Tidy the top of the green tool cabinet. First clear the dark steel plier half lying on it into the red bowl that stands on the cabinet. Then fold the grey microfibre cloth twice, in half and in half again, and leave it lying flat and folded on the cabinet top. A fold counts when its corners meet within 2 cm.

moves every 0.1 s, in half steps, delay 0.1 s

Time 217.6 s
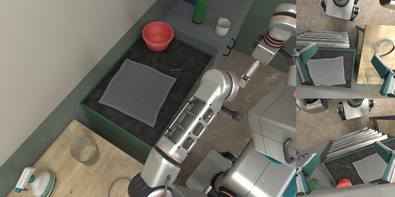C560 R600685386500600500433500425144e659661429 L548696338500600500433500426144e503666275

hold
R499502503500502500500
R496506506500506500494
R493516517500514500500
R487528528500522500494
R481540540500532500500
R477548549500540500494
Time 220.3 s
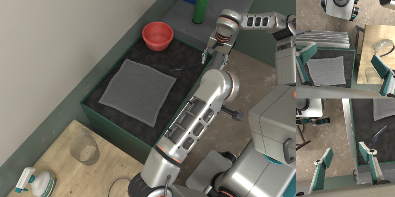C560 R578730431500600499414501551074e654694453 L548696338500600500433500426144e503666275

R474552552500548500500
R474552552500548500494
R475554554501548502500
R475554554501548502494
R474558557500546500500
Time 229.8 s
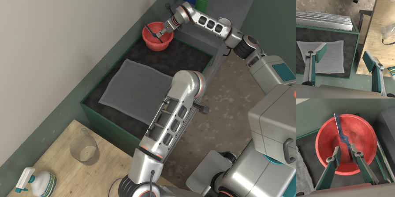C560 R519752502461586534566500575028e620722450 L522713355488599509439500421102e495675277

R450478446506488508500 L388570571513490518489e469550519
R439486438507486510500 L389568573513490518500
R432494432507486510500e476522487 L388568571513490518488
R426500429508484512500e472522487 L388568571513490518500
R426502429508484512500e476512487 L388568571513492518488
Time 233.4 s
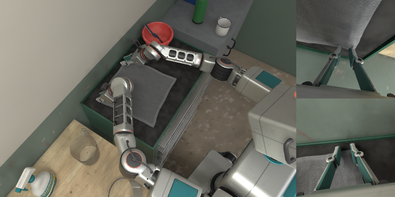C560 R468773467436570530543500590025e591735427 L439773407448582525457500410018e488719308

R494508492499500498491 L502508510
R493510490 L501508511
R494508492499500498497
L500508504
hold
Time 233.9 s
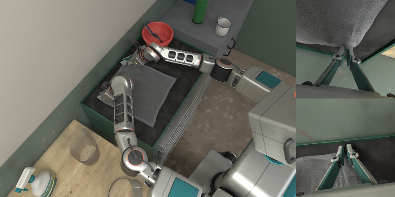C560 R467773466436570531543500590008e590735426 L440773409448582525457500410008e489720310

L500508500500500500495
hold
hold
L498508501
hold
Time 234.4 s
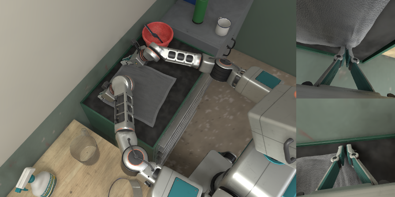C560 R467773466436570531543499590008e590735426 L440774409448582525457500410003e489720310

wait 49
R498502492 L501502497
R504494489498498501500 L506494495
R515478484 L517478490500500500500
R525460479499498503500 L530460484501500502500
R540438472500498504500 L542440478502500504500
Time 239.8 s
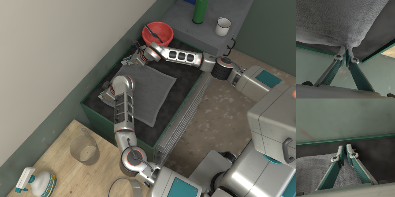C560 R468772465436570531543499590008e592735428 L442772409448582525457500410003e489719309

R553426468 L555428472500500504500
R569422467502500504495 L567424468500498504500
R580424464503500505500 L578424463500498504500
R591428459503498505500 L588428456503498505500
R599434453503498505500 L596434450503498505500e499444461
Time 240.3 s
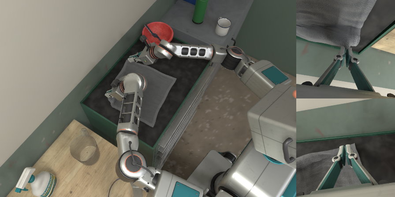C560 R480757458433567532543500590000e604731441 L454757403445579526458500409003e487708302

R607452449501498506500 L603452447503498505500e501456464
R603470451501498506500 L599470446501498506500
R576486464502500504500 L568484457
R542494478501500502500
hold
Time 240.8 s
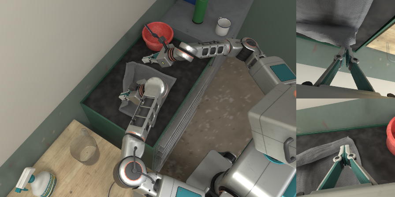C560 R499749450430563532542500591000e622729452 L472749395441576528458501409004e487700295

R496500500 L497500499500500500500
R496498500500500500500
L497498499
hold
hold
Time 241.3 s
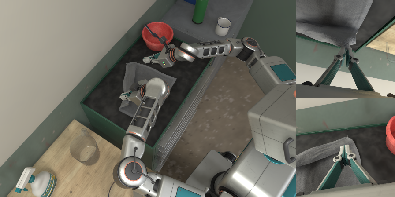C560 R499749450430563532542500591000e623729452 L473749395441575529457501410003e487699295

R496502500500500500510 L492500497
R490504502499500498512 L483502501
R477510509 L466508507496498495500
R466514512498500496510 L449514513495498494500
R453520518497500495500 L431520522495500494500
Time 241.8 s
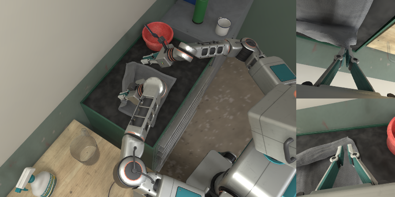C560 R497750450430564532542500591016e622729452 L469750396442576528458501409003e487700295

R446524521497502493505 L421528529495500494500
R444530522497502493500 L419538530495500494500
R444532522497500495500 L424546532495500494500
R448534520497500495500 L431556531
R452534521499500494500 L439558529498500496500
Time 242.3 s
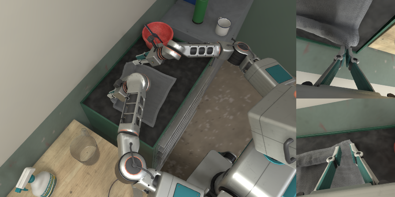C560 R486755455434568531542500591027e612729446 L455757401445580525458499409003e487705300

R457532516 L448558525
R465530515498502496500 L456550519499502498500
R474522510 L467538515
R484514508 L478526510
R491506504500500500500
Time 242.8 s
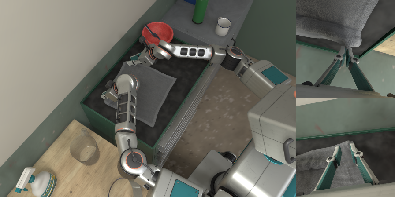C560 R478761458436571530543500590027e603731440 L445767406447581524458499409003e488713306

hold
R498500501 L498502501
hold
hold
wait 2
R500500500
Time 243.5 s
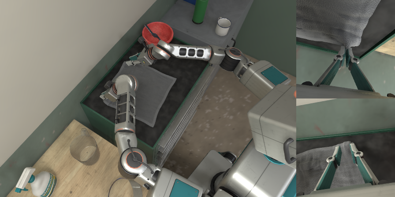C560 R477762458436571530543500590027e602731439 L444768406447581524458499409003e488715307

hold
R498500501
R492504506
R483510510
R466520523
R455530530
R455542530
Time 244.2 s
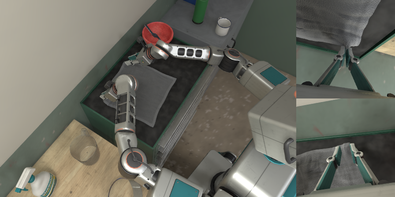C560 R475763460436571530543500590027e600731436 L444768406447581524458499409003e488715307

R463550524
R478548515
R488542508
R495530504
R498518501
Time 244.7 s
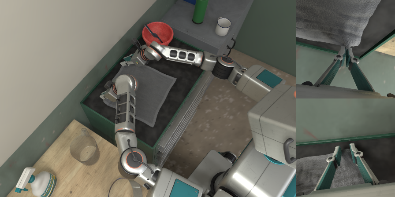C560 R468772464436571530543500591027e592734428 L444768406447581524458499409003e488715307

R499510498
R498508496499500498490
R496508495499500498490
R495508494499500498490
R495510494
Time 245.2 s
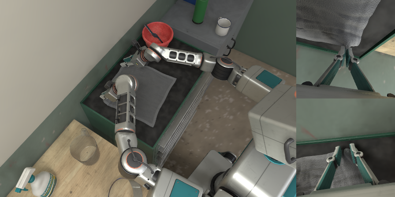C560 R468773464436570530543500590025e592735428 L444768406447581524458499409003e488715307

R496508495502500499492
R495510494
R493510490500500500497
hold
hold
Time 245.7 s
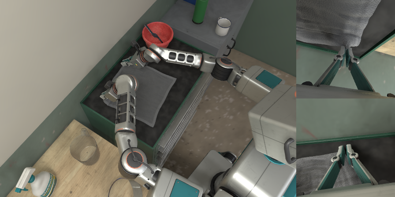C560 R467773464436570531543499590007e591735427 L444768406447581524458499409003e488715307

hold
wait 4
R493510490497498499500
hold
hold
hold
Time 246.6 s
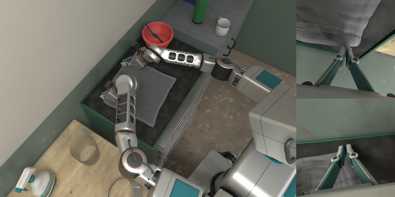C560 R467773464436570531543499590007e591735427 L444768406447581524458499409003e488715307

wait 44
R493508490
R493504490
R493500490
R495494489
R504484485
R513474481499498503500
R519468480499498503490
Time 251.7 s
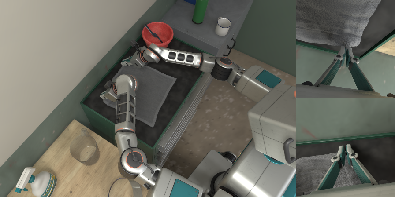C560 R467773463437571531543499590006e591735427 L444768406447581524458499409003e488715307

R522472485
R517484494500500500500
hold
hold
hold
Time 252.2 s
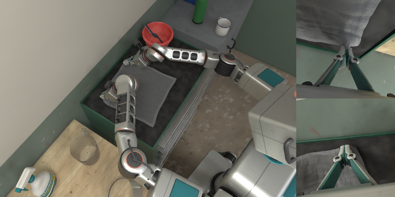C560 R470768461435570531543500590000e596734432 L444768406447581524458499409003e488714307

R502500499
hold
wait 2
R488496494499500498511 L500500500
R476496487498500496527
R463502478497500495500
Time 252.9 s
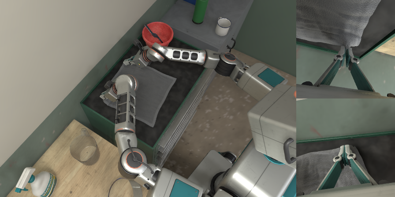C560 R471768460436570531543500590000e596733432 L444768406447581524458499409003e488714307

R459512475497500493528
R468526480
R481534489
R493532494
R497524499
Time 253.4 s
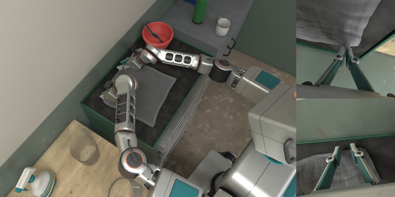C560 R464770456438573529542500591028e587731421 L444768406447581524458499409003e488714307

R496514497
R496508495500500500490
R497508495500500500490
R495508494499500498490
R495508494499500498490
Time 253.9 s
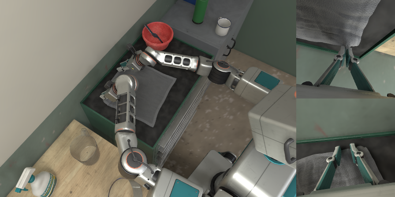C560 R463773456438573529543500590021e586733420 L444768406447581524458499409003e488714307

R495508494499500498491
R496508495500500500496
R497508495
R497506493
hold
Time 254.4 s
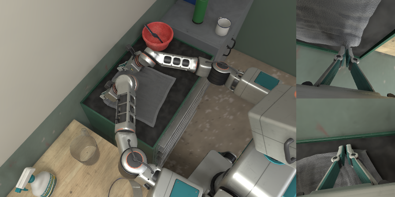C560 R463773455438573530543499591007e585732419 L444768406447581524458499409003e488715307

hold
R498506496497500499500
hold
hold
R498508496
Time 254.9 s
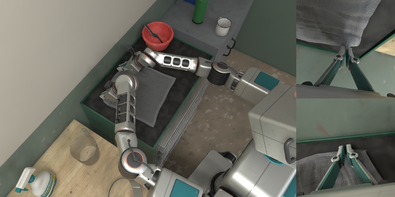C560 R462773455438573530543499590007e585732418 L444768406447581524458499409003e488714307

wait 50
R498504496
R498502496
R498498496
R500492496
R507482492
R516472488501500502500
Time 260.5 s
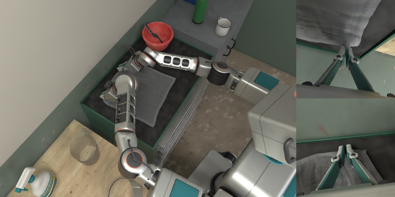C560 R463773454439573529543500590007e585732418 L444768406447581524458499409003e488714307

R523470487
R524474486
R517482490
hold
hold
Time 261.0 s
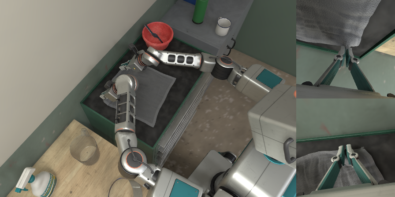C560 R467768453438573530543499590007e590731426 L444768406447581524458499409003e488714306

hold
R500498496499498503500
hold
hold
hold
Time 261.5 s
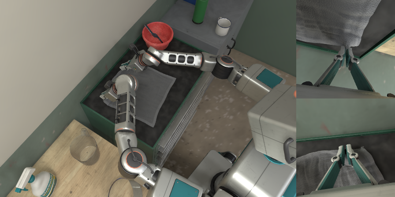C560 R467768453438572530543500590007e591731427 L444768406447581524458499409003e488714307

R498496496500500500500
hold
hold
hold
R503492492 L504494498
R508484489 L511486495
